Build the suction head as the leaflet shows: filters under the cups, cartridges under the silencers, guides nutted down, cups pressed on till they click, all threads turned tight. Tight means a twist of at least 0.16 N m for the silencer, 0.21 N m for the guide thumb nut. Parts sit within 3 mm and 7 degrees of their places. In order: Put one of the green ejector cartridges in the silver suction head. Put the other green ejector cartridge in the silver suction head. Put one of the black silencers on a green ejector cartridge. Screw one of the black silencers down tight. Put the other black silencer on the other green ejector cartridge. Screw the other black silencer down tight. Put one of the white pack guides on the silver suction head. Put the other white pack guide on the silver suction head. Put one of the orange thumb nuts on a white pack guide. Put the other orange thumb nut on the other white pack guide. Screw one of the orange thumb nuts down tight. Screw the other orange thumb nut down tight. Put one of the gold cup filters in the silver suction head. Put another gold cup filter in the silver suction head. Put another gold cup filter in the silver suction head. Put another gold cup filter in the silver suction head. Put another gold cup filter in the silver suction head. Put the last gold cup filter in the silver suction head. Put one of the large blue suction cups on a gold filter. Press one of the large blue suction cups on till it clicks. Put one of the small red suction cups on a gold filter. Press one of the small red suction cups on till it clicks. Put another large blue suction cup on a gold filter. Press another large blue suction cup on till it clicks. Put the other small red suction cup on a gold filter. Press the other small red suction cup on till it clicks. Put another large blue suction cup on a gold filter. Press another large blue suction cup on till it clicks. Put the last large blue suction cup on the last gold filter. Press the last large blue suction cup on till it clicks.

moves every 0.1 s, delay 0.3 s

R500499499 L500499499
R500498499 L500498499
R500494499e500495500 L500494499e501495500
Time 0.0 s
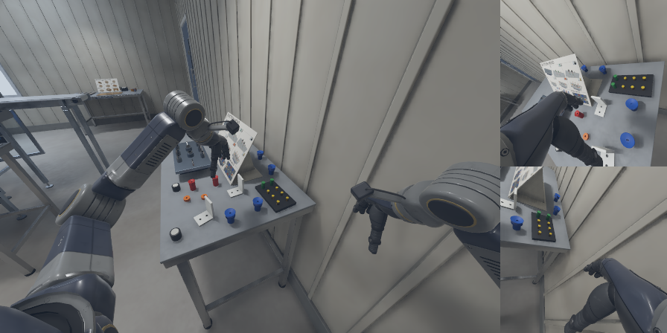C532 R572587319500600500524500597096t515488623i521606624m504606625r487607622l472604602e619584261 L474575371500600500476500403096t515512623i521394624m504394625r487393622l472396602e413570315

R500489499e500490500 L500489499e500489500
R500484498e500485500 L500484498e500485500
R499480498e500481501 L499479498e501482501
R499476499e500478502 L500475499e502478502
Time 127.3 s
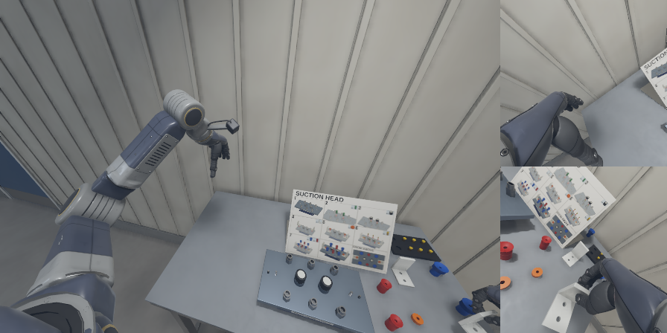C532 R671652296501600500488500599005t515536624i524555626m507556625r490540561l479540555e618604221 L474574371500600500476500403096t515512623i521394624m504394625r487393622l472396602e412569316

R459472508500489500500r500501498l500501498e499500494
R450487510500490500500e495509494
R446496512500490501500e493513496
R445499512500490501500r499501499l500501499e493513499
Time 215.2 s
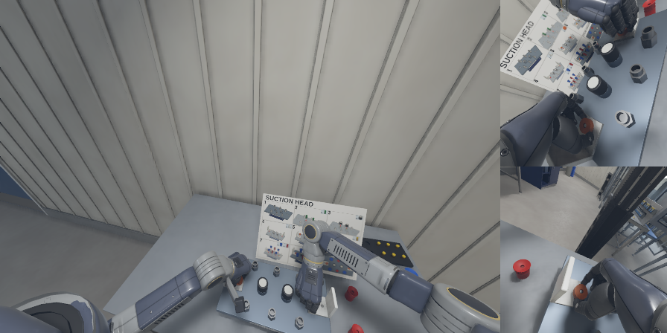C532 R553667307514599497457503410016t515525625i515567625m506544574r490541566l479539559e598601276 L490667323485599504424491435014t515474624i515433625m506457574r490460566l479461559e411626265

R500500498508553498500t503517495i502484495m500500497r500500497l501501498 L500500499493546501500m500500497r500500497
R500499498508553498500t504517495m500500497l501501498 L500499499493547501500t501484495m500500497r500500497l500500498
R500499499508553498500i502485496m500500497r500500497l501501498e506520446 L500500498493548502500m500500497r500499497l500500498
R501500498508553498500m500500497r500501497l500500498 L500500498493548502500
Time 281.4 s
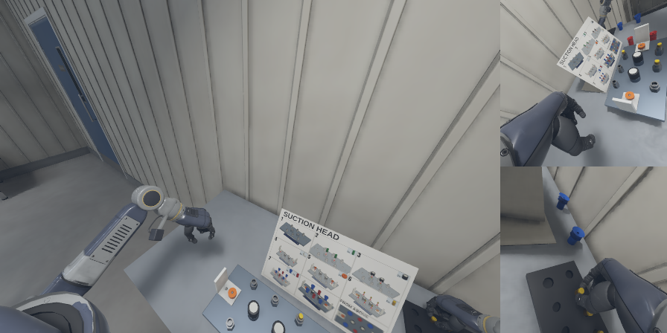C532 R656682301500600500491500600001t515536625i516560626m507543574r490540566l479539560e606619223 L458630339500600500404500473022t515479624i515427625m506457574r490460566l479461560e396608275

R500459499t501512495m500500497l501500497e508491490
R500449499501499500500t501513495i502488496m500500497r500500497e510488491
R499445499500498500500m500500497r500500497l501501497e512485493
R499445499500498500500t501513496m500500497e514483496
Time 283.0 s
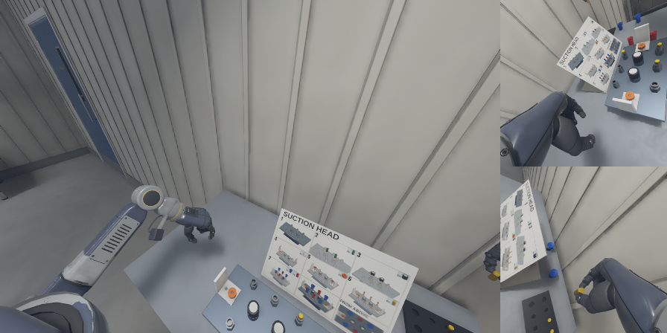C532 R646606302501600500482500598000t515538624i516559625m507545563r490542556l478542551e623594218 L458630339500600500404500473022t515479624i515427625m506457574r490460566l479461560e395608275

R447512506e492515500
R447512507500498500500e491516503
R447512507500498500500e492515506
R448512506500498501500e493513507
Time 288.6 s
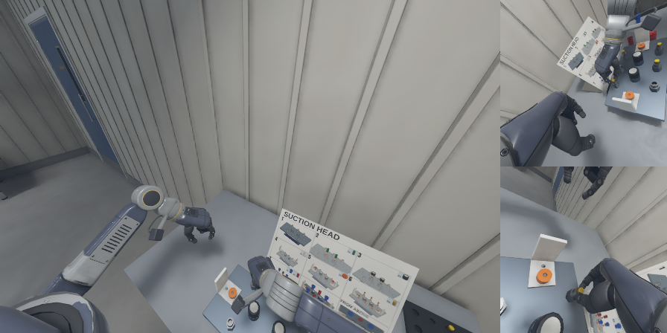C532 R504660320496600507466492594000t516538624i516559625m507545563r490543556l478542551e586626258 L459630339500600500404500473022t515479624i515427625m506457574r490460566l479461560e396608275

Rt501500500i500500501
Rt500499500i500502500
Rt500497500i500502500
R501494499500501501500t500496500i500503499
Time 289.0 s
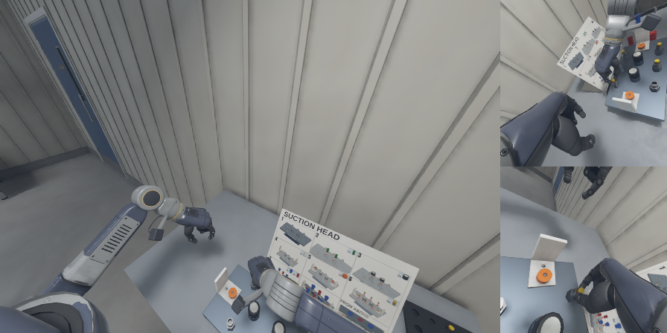C532 R504660320496600507466492594001t516537624i515560626m507545563r490543556l478542551e587626258 L459630339500600500404500473022t515479624i515427625m506457574r490460566l479461560e396608275

R501482499t500490500i500507500m500500502r500499502l500499501
R503467498500501500500t499489500i499507500m500498507r500497503l501498505e502490515
R508456497500502500500m500499504r500498506l500499504e504485520
R519455496499503500500m499500506r500499504l501498504e509487512
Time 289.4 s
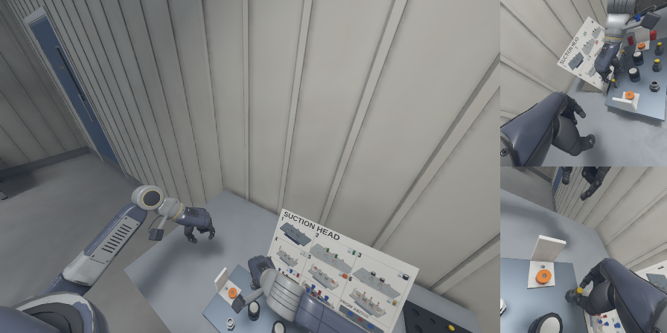C532 R505657320495600507467492594008t516532624i516564625m507545563r490542556l478542551e586625259 L459630339500600500404500473022t515479624i515427625m506457574r490460566l479461560e396608275

R533463494499503500500t500499500l501499504e517491497
R544473492499503500500r500500502l501499504e524494483
R551482490499503499500m500500502r500500502e527496473
R553486490499503499500m500500502r500500502e527497467
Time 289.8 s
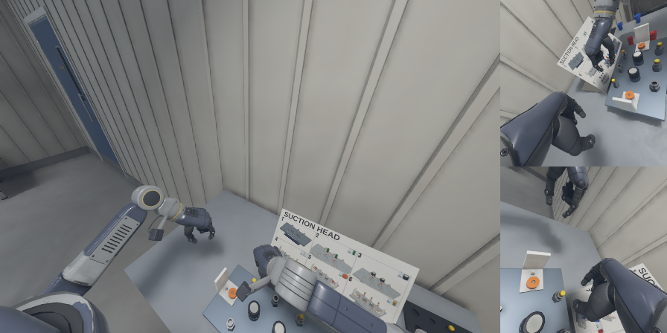C532 R513639318495600506470492595018t515524624i515570626m506544570r490540562l479539556e591620262 L459630339500600500404500473022t515479624i515427625m506457574r490460566l479461560e396608274

R552488491499503500500m500500502r500500502l500500501e525496464
R552488491499503500500m500500502r500500502e523494463
R552488491499504499500e520493463
R552488491499504499500e517492464
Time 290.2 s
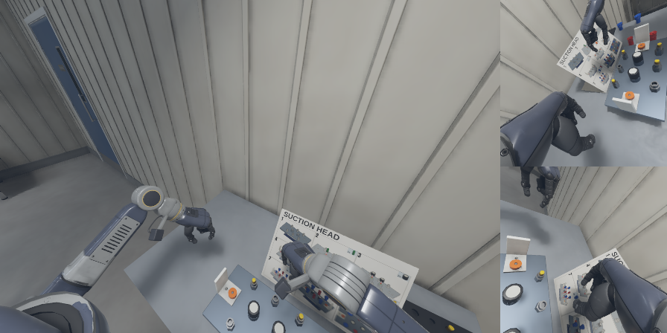C532 R535632315496600506475493597018t515524624i515570626m506544573r490540564l479539559e603619248 L458630339500600500404500473022t515479624i515427625m506457574r490460566l479461560e396608275

R552488491499503500500m500500501e514491464
R552488491500503500500e511491466
R552488491500503499500e509490469
R551488491499503499500e507489473
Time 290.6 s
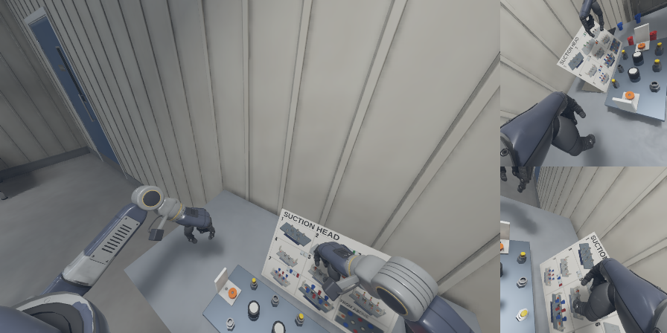C532 R558627311496600505480494598018t515524624i515570626m506544574r490540566l479539560e610616231 L458630339500600500404500473022t515479624i515427625m506457574r490460566l479461560e396608275

R551487491499503500500e506489477
R552488491499504500500e505490479
R552488491499504500500e505489483
R551488491499503500500e505488486
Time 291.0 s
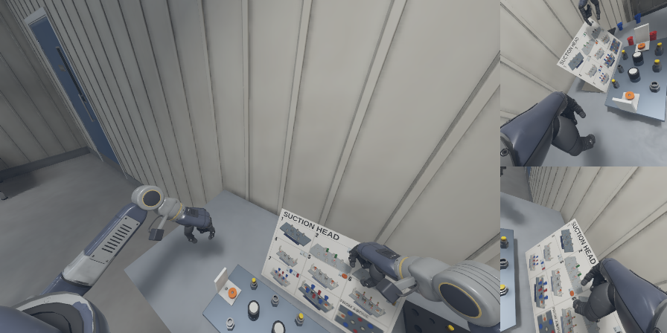C532 R581622308497600505484495599018t515524624i515570626m506544574r490540566l479539560e613611218 L458630339500600500404500473022t515479624i515427625m506457574r490460566l479461560e396608275

R551488491500503499500e505488490
R551488491500504499500e506487491
R551488491499504500500
R551487491499503500500
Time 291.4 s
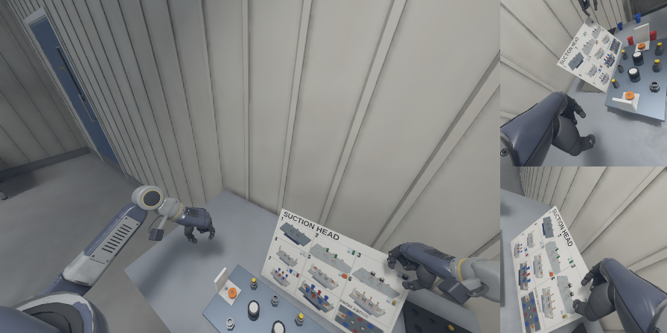C532 R604616305497600504490496599018t515524624i515570626m506544574r490540566l479539560e615607211 L458630339500600500404500473022t515479624i515427625m506457574r490460566l479461560e396608275

R551487491500503499500
R551488491500503499500e509483499
R550488491499503499500e510481501
R551488491499504499500e510481504
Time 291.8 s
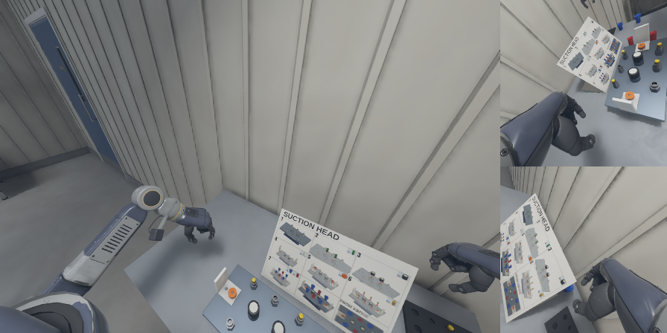C532 R627611301498600503495497600018t515524624i515570626m506544574r490540566l479539560e618601209 L458630339500600500404500473022t515479624i515427625m506457574r490460566l479461560e396608275

R551489491500504500500e510481506
R548497491500503500500
R543513492499503499500
R531530494499504499500
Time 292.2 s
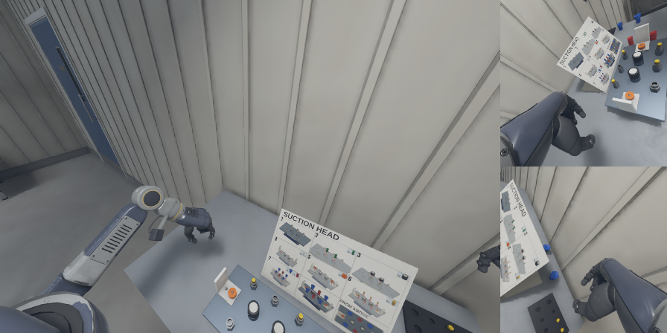C532 R650606298498600502500498600018t515524624i515570626m506544574r490540566l479539560e623592211 L458630339500600500404500473022t515479624i515427625m506457574r490460566l479461560e396609275

R515544497500504499500
R504551498500503499500e488525496
R499553499500503499500e487524495
R498553499500503499500
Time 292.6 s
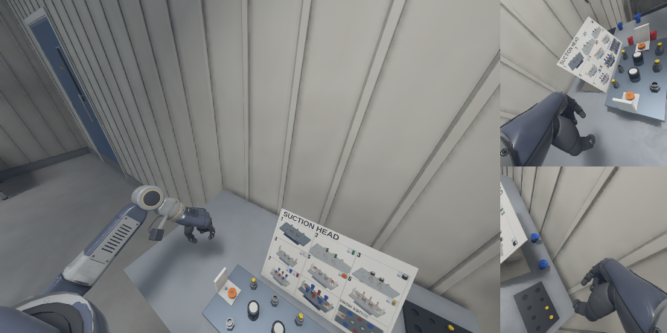C532 R664618296498600502505498600018t515524624i515570626m506544574r490540566l479539560e622595213 L458630339500600500404500473022t515479624i515427625m506457574r490460566l479461560e395608275

R498553499499503499500
R499553499499504499500
R499552500500504499500e486520503
R499552500500503499500e487517504
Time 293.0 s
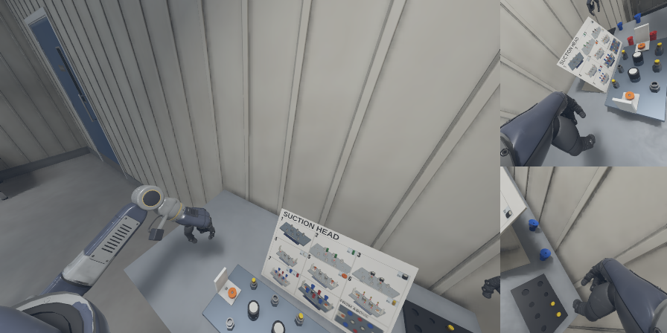C532 R664642295499600501509499600018t515524624i515570626m506544574r490540566l479539560e616606212 L458630339500600500404500473022t515479624i515427625m506457574r490460566l479461560e396608275

R499552499500503499500e488516507
R499547499500503499500e490514508
R499537499
R499523499500501499500
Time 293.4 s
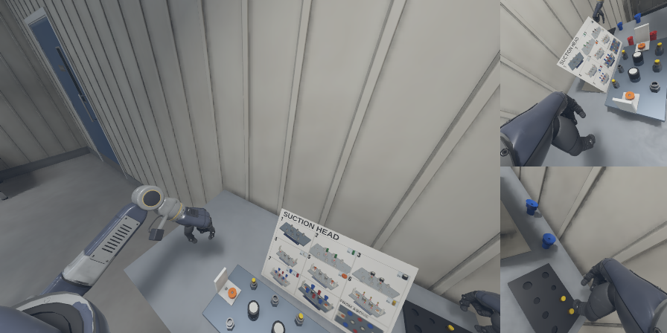C532 R664666295499600500515500599018t515524624i515570626m506544574r490540566l479539560e610614214 L458630339500600500404500473022t515479624i515427625m506457574r490460566l479461560e396608275

hold
R500500499
hold
hold
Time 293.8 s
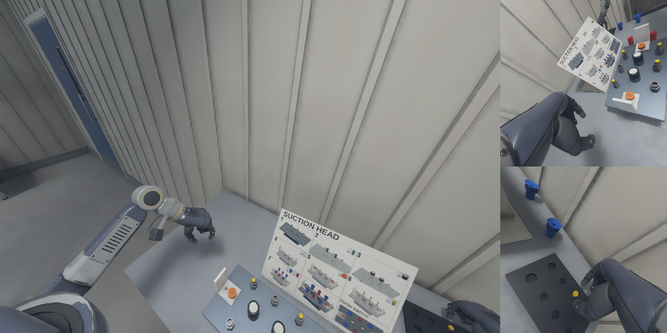C532 R664677295500600500517500599018t515524624i515570626m506544574r490540566l479539560e607617216 L458630339500600500404500473022t515479624i515427625m506457574r490460566l479461560e395608275

hold
hold
R498499500
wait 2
R499499499
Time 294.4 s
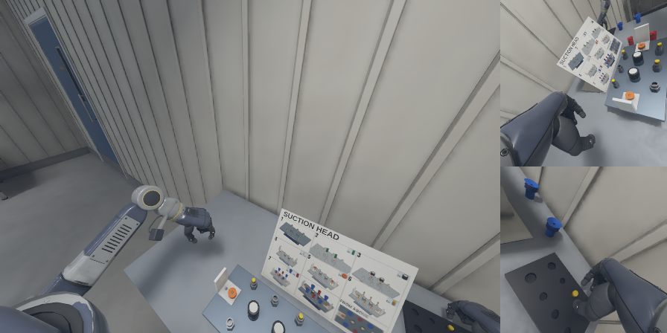C532 R664677296500600500517500599018t515524624i515570626m506544574r490540566l479539560e607617216 L458630339500600500404500473022t515479624i515427625m506457574r490460566l479461560e396608275

hold
R499501499t500504500i500495500
R499510499t500505500i500494500
R499517499i501494500
R499513499t500504500i501494500
Rt500504500i501494500
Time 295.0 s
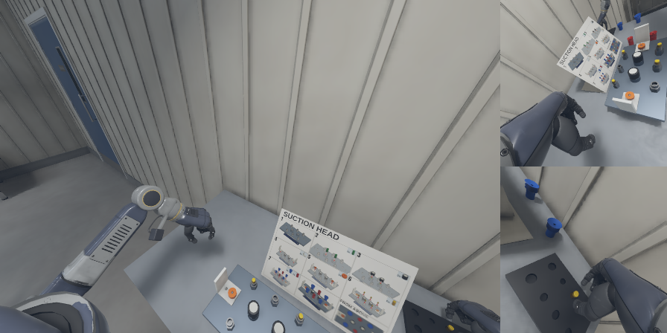C532 R664678296501600500517500599015t515526624i515567626m506544574r490540566l479539560e607618217 L458630339500600500404500473022t515479624i515427625m506457574r490460566l479461560e396608275

R500499500t500504500i500494500
R500498500500501500500t500504500i501494500
Rt500504500i501494500
R499499499500500500500t500501500i500497499
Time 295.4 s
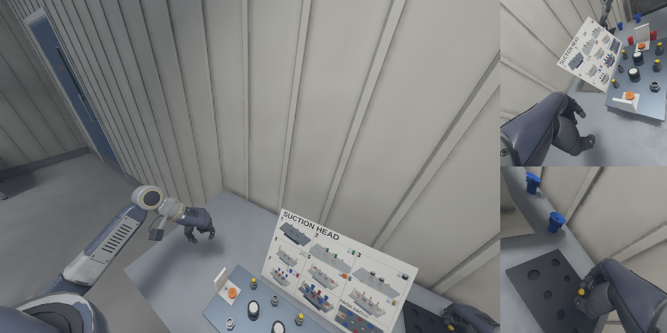C532 R664682295500600500517500599006t515531624i516560626m506544574r490540566l479539560e606619218 L458630339500600500404500473022t515479624i515427625m506457574r490460566l479461560e395608275

Rt500506498i500493497m500500499r500500499l500500499
R500498499t501511496i502489495m500500497r500500497l501500497
R500487499t501514495i502487495
R499473499500498500500m500500497r500500497l501501497
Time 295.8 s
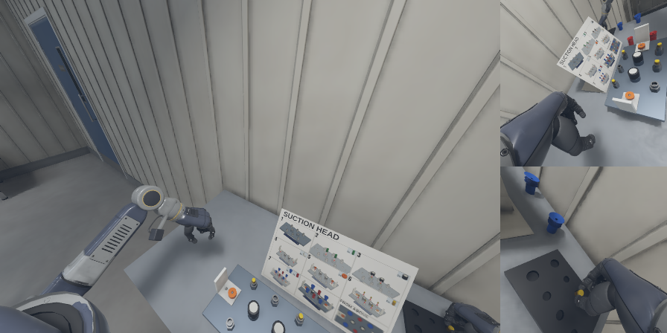C532 R664682296500600500517500599003t515532625i516556626m506544574r490540566l479539560e606619218 L458630339500600500404500473022t515479624i515427625m506457574r490460566l479461560e396608275

R499459499500492500500t502513496m500500497r500500497l501500497e512486493
R499449499500487500500m500500497e518480495
R500445499500485500500m500500497r500500497l500500498e519477498
R500445499500484501500e519475502
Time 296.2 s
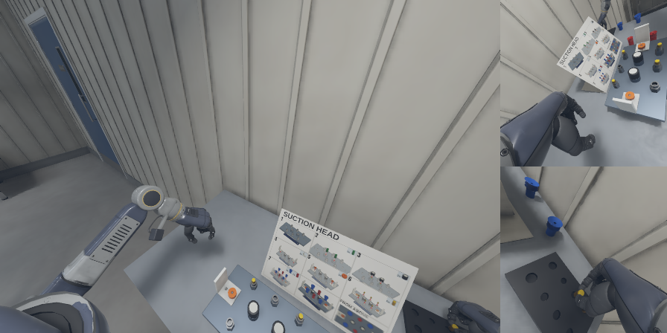C532 R664674296500600500514500599001t515534624i516556625m506544571r491540562l479539556e609616215 L458630339500600500404500473022t515479624i515427625m506457574r490460566l479461560e395608275

R499445499500484501500m500500497r499501497l500501498e520472505
R498445500500484501500e519471507
R492447500500484500500m500500497l500501498e516474506
R482451501500485500500e512479503
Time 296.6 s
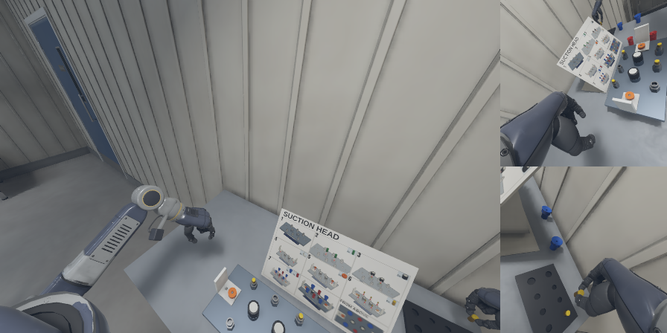C532 R664653296501600500495500600001t515534624i516556625m506544568r491540559l479539554e615608215 L458630339500600500404500473022t515479624i515427625m506457574r490460566l479461560e396608275

R467465503500485501500m500500497r500501499l500501499e504491499
R454480503500484501500e498502497
R447492504500484500500e495509496
R445498504500485500500m500501500r500502499e494511497
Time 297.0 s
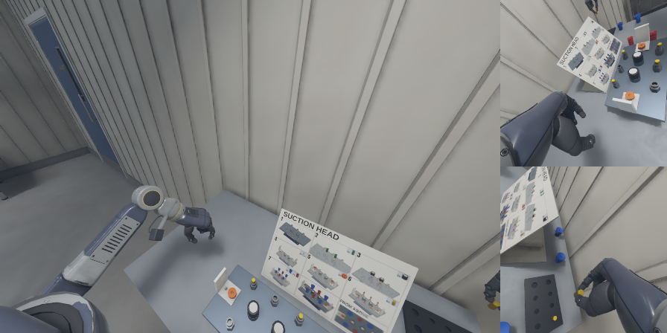C532 R658628296501600500468500595001t515534624i516556625m506544564r490541557l479541552e622597216 L458630339500600500404500473022t515479624i515427625m506457574r490460566l479461560e395608275

R445500504500485501500e494512500
R445500505500484501500e494511503
R445500504500484501500e495509506
R445499504500485501500e496508507
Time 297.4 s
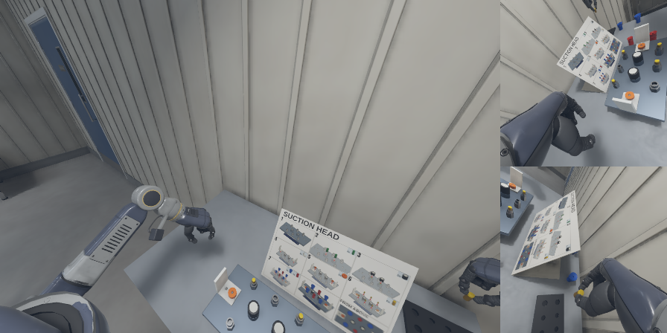C532 R636625298501600500446500584001t515534624i516556625m507545563r490542556l478541551e619601214 L458630339500600500404500473022t515479624i515427625m506457574r490460566l479461560e396608275

R445500504500485501500e498507510
R445500504500484501500e499506513
R446499504500484500500e499505516
R446499505500485500500e499504519
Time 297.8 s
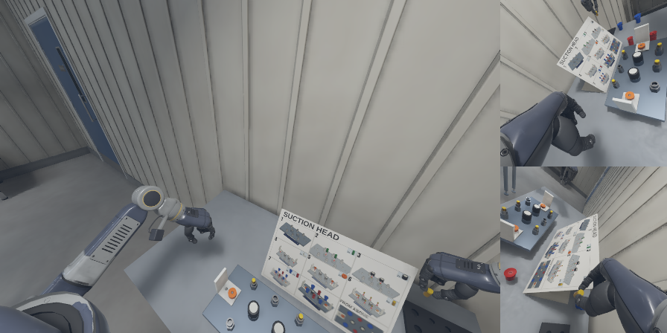C532 R611625300500600500428500569002t515534624i516556625m507545563r490543556l478541551e617605217 L458630339500600500404500473022t515479624i515427625m506457574r490460566l479461560e396609275

R446500505500485501500e499503522
R446500504500484501500e499502525
R446499504500484500500e500500529
R446499504500485500500e498499533
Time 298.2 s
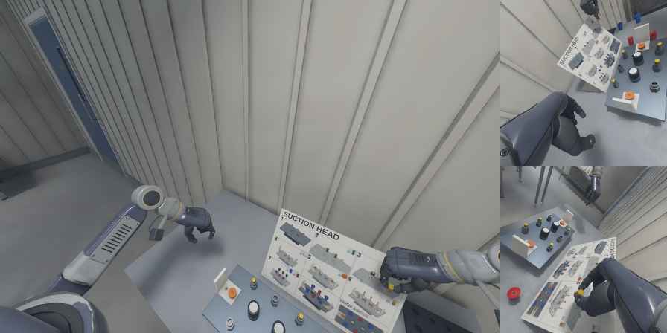C532 R587625302500600500413500550002t515534624i516556625m507545563r490543556l478541551e617607225 L458630339500600500404500473022t515479624i515427625m506457574r490460566l479461560e396608275

R446499504500485501500e496499536
R446500504501485501500e493497539
R446500504501485501500e491496541
R446499504500485501500
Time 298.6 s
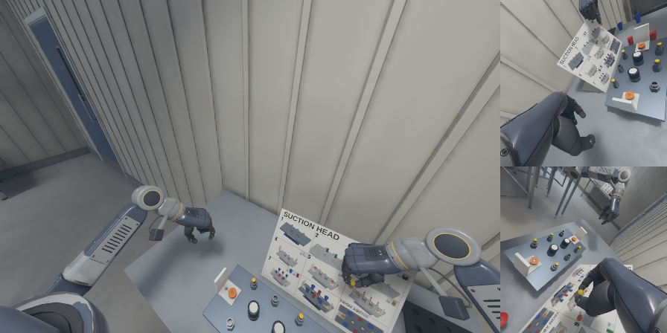C532 R563625304501600500404501528002t515534624i516556625m507545563r490543556l478541551e616606239 L458630339500600500404500473022t515479624i515427625m506457574r490460566l479461560e396609275

R446501504500484500500
R448506504501484500500
R457520502501485501500
R468535501500485501500e480508517
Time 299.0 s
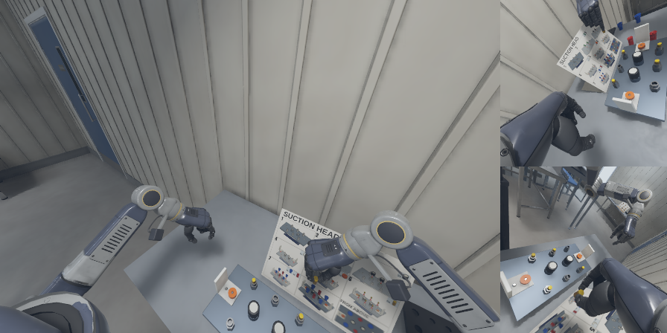C532 R539625307500600499400500504002t515534624i516556625m507545563r490543556l478541551e610604259 L458630339500600500404500473022t515479624i515427625m506457574r490460566l479461560e396608275

R483546500500485501500e484511507
R495549500501485501500e488514499
R500542499501489501500
R501531498501493500500
